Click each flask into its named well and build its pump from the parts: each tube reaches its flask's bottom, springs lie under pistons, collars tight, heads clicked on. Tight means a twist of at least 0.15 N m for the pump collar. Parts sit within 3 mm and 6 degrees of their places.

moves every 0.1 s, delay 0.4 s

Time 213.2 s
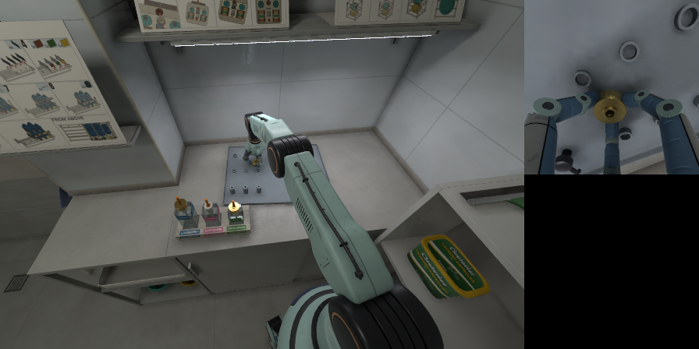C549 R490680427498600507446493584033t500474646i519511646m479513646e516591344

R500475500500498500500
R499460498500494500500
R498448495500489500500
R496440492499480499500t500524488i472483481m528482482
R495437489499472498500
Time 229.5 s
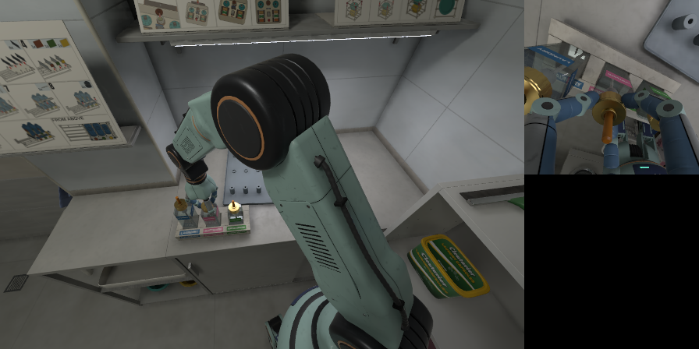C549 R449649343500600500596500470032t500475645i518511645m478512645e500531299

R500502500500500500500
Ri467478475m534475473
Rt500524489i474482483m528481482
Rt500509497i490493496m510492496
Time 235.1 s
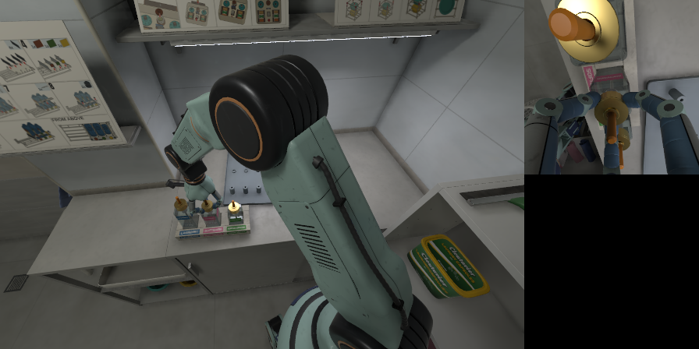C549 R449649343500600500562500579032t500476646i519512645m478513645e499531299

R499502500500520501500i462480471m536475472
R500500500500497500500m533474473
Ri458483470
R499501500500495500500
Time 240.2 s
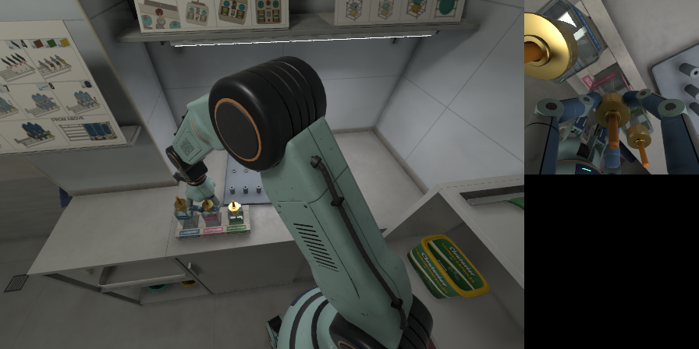C549 R449650343500600500583500556033t500477646i521512646m479514646e499532300

Ri504503500m495502500
hold
R500501500i501500500m500499500
Rm501499501
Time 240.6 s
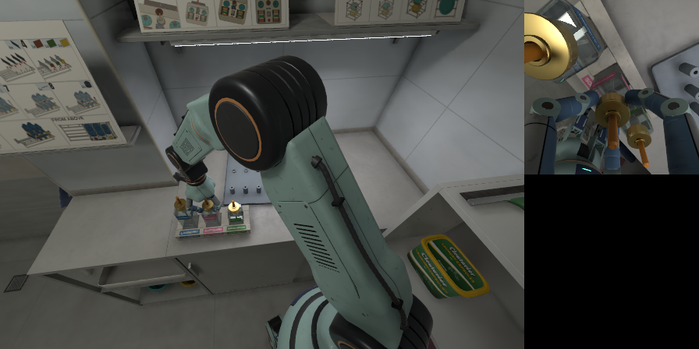C549 R449650343500600500583500555042t500472646i525514646m474516646e499531300

hold
Rm501499501
Rm501498500
Rm501498500
Rt500504500i497498500m504497500
hold
Ri497498500m504497500
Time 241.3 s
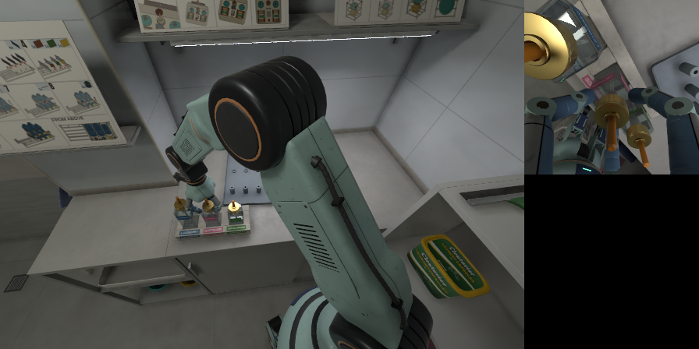C549 R449650343501600500583500555047t500469646i527516646m472516647e499532300

Rt500504501i496498501m504497500
Rm504497500
Rt500499500i496498500m505497500
Rt500507497i491495496m508495496
Rt500520491i476486486m524486487
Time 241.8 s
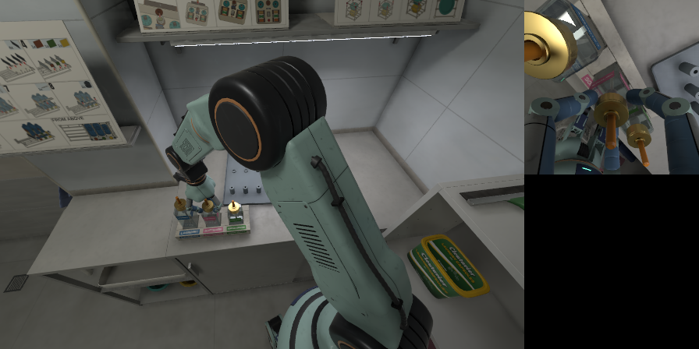C549 R449650343501600500583500555040t500473646i524514646m474515647e499532300

Rt500530483i464479473m536479474
Rt500532481i461477469m539478471
Rt500531482
Rm538477472
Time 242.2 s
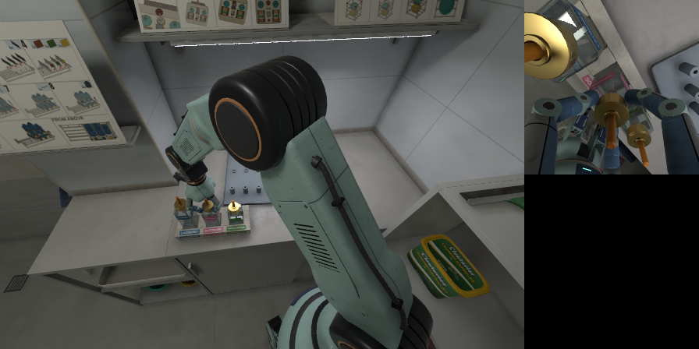C549 R449650343501600500583500555037t500475646i523513647m476514646e499532300

hold
hold
R500502499
R500505499
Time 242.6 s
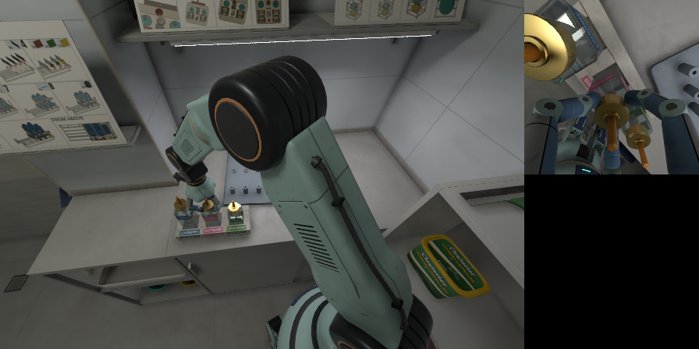C549 R449650343500600501583499555035t500477645i522514647m477514646e499531299

R500507499
R499509499
R499512499
R499513499
R499501500499500500500
hold
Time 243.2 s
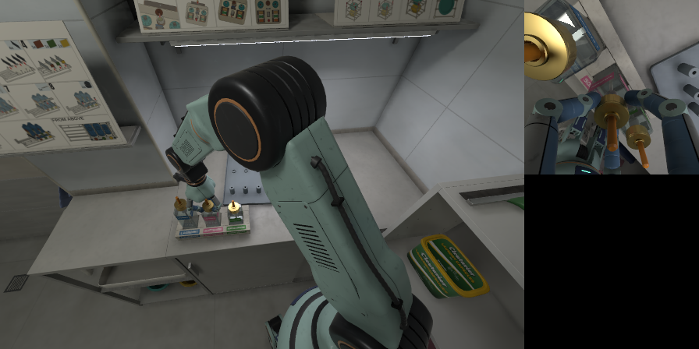C549 R449651343500600501583499555035t500477645i522514647m477514646e498532300

R499501500
hold
hold
hold
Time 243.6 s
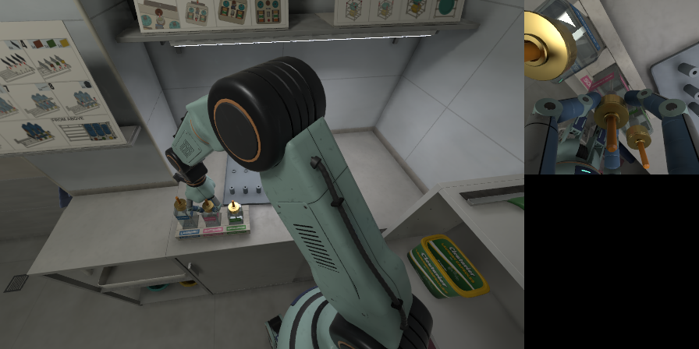C549 R449650343501600501583499556035t500477645i522514647m477514646e499531299

R499500500t500518492i476486487m524486488
R499500500498500500500t500502499i498499499m503498499
Rt500498500i502501500m499501500
Rt500496500i504502500m497501500
R500500500
hold
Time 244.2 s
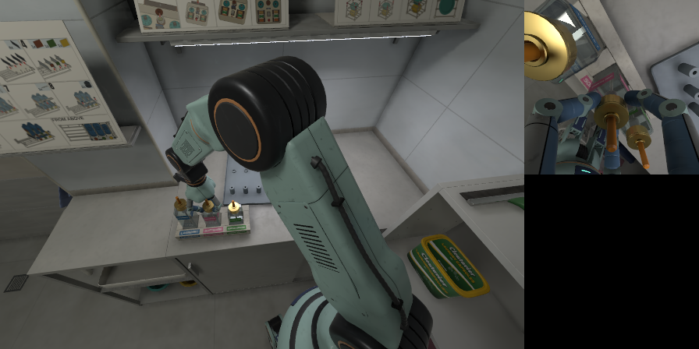C549 R449650343501600501583499556035t500477645i522514647m477515646e499532300

hold
R500497500
R500494500t500502501i495496499m503497500
R500495500
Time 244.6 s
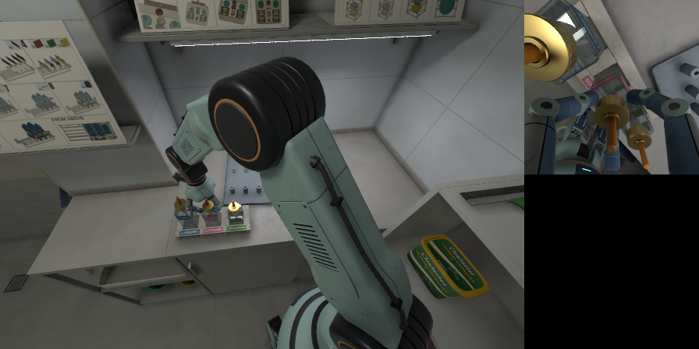C549 R449650343501600499583500556043t500473645i526516647m473516646e499532300

R500498500t500503501i496497500m499500500
Rt500504500i496498500
Rt500505500i496498500
Rt500499500i496497500
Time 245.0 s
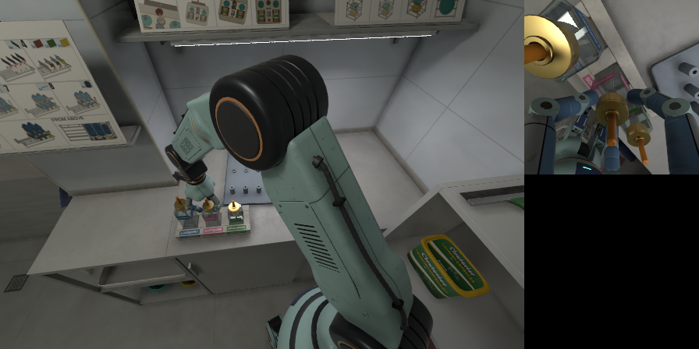C549 R449649343501600499583500556039t500474646i523514646m474515647e499531299

Rt500510496i488492494m513492495
Rt500521490i476485485m526484487
Rt500524487i472484481m529483484
Rt500523488
hold
Rt500525486i470483479m531481481
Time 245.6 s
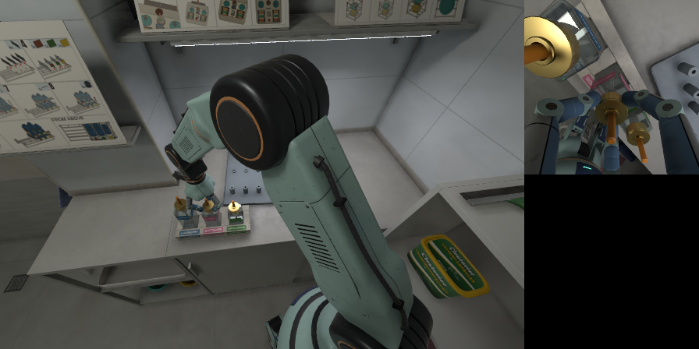C549 R449649343500600499583500556033t500477646i519511646m475515646e499531299

Rt500528484i467481475m534479478
R501499500500501500500t500530482i464479471m537477474
R501500500501505500500
R501501500501509500500i464480471
R500501500500511500500t500528484i466482475m534478477
R500501500500512500500t500529483i465483473m534476476
R500501500500512500500t500530481i462483471m534474474
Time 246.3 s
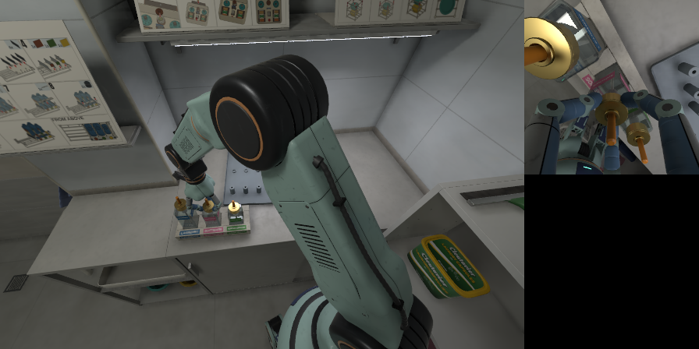C549 R449649343501600499584500554031t500478646i518510645m475515645e499531299

R500501500500511500500i462485471m533473474
R500501501500508500500t500530482i461486471m532471474
R500500500500497500500
Ri460488471m531468474
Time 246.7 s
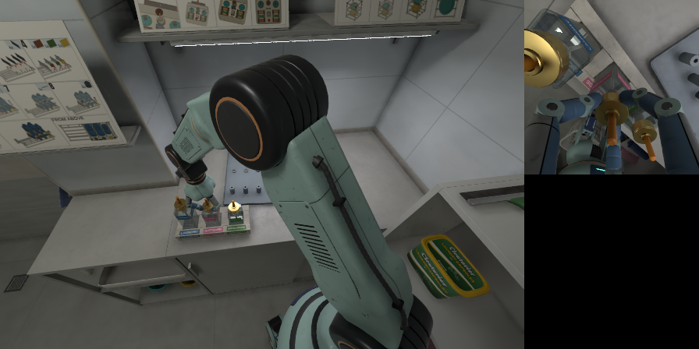C549 R449649343500600500593500538031t500479645i520507645m478518645e499531299

R500500500500498500500
hold
Ri460488472m531468474
Rt500517492i476491487m520480488
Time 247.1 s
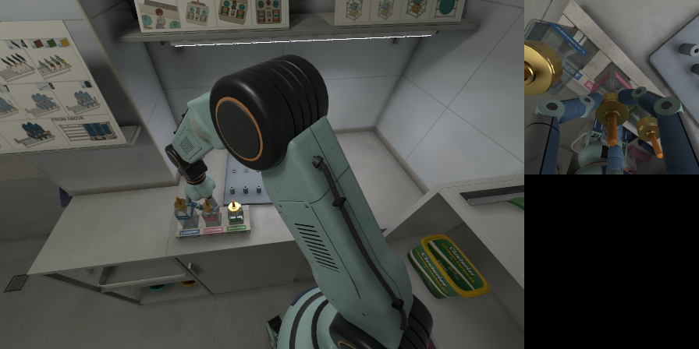C549 R449649343500600499593500537031t500479645i520507645m478518645e499531299

R500501499t500502499i497499499m502498499
Rt500498500i501501500m499501500
R500502500t500497500i503502500m497502500
Rt500496500i503502500m496501500
hold
Rt500497500i503503500m499499500
Rt500497501i503505501m501497501
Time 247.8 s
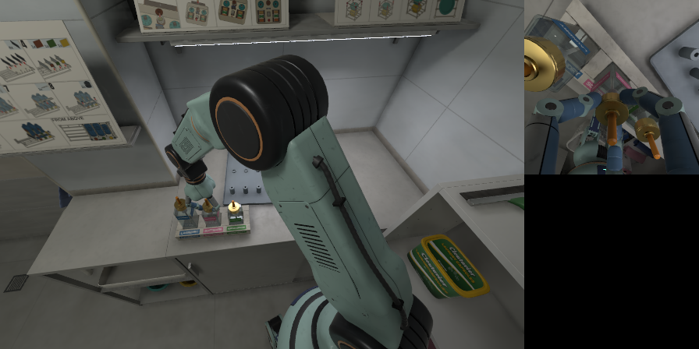C549 R449649343501600499593500537037t500476645i523508646m476520645e499531299

Rt500496501i502505501m500496501
R500496500
R500486500i501502500
R500477500
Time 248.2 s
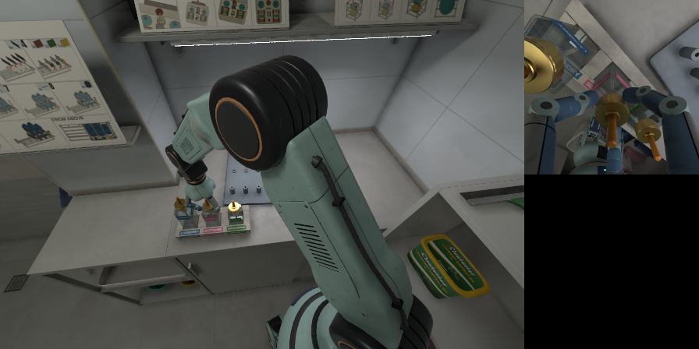C549 R449649343500600499593500537043t500472646i525510646m474520645e499531300

R500473499
R501472501m500499500
R503474504
R509478510500499500500
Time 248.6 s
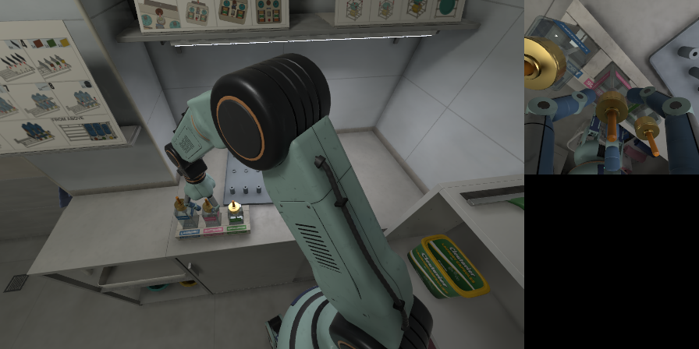C549 R449645343500600500593500537046t500469646i527515647m473517646e501529298

R518483520500497500500
R528489531501494501500
R538496541502490501500
R544502547502487501500
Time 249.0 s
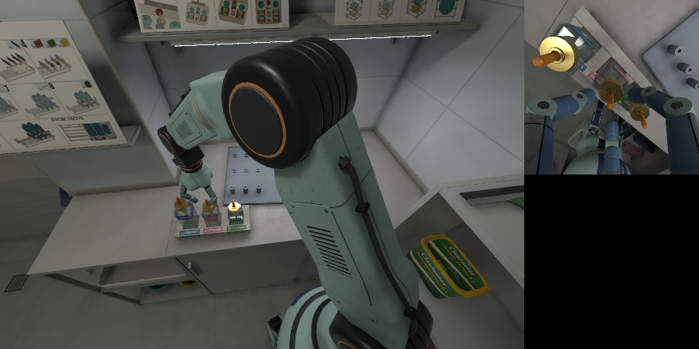C549 R451632345500600500593500538046t500469646i527515646m473516646e506525295

R544507548503486501500
R544510548504485501500
R544512547504484501500
R544514547504485501500
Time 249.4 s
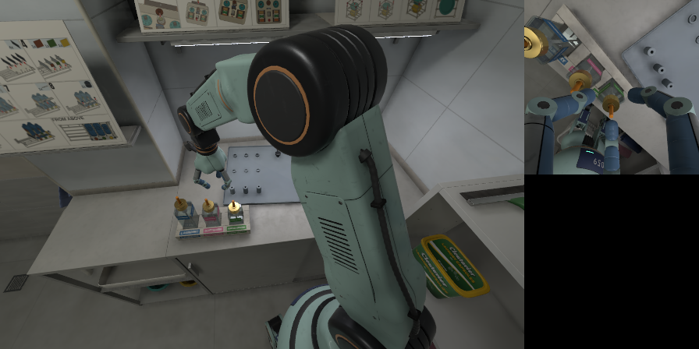C549 R466630362498600502587500550046t500469646i527515646m473516646e513525300

R544516547504485501500
R544517547504485500500
R544518547505485500500
R543519547505484500500
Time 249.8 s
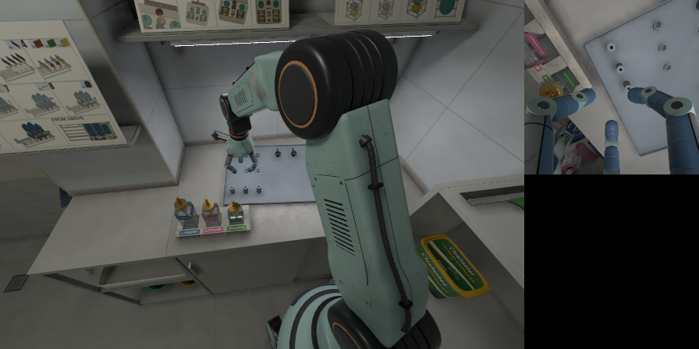C549 R484634380496600505575499567046t500469646i527515646m473516646e519529310

R543520547505484500500
R542522546505485500500
R542524546505485500500
R541525545505485500500
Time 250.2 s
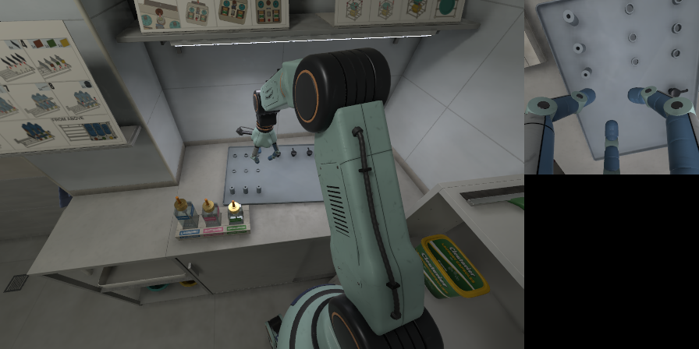C549 R503642401494599510557495582046t500469646i527515646m473516646e527538323

R541526545505486499500i499500500
R539528542505488499500
R534529537504491500500
R525527529503495500500
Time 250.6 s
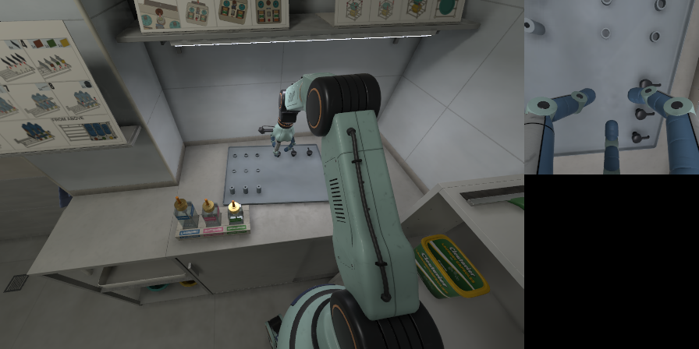C549 R522651421491599514537490592046t500469646i527515646m473516646e536554336

R516524519
R507517510501499500500
hold
R500502501
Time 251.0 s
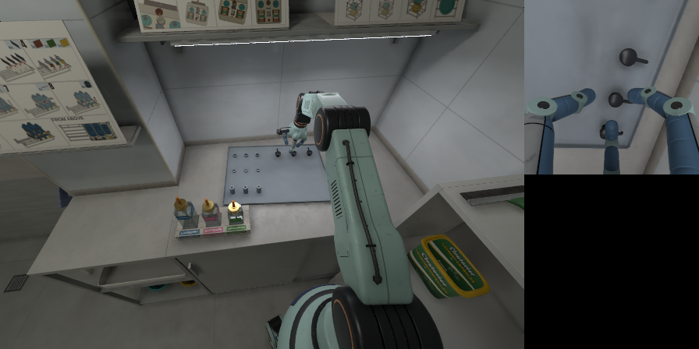C549 R539663438489598517521486597046t500469646i527515646m473516646e544577345

hold
hold
R499510501500499499500
R498521501
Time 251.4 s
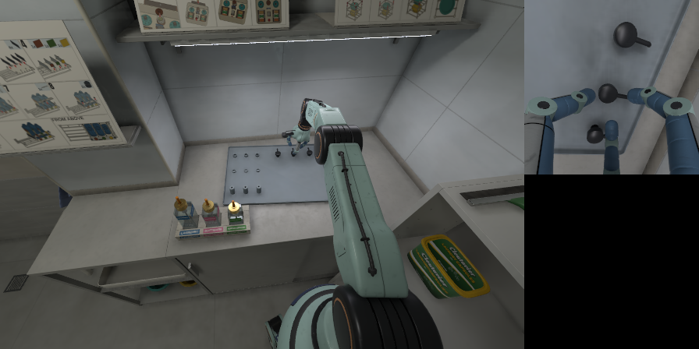C549 R542669442489598518520485597046t500469646i527515646m473516646e546584347

R498523501
R499519500
R500511500
hold
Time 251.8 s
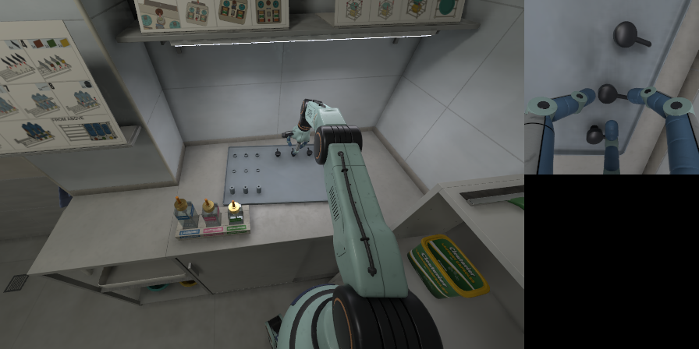C549 R541673442489598518519485597046t500469646i527515646m473516646e545588348

hold
Rt500505500i496498500m504498500
hold
Rt500505500i496498500m504498500
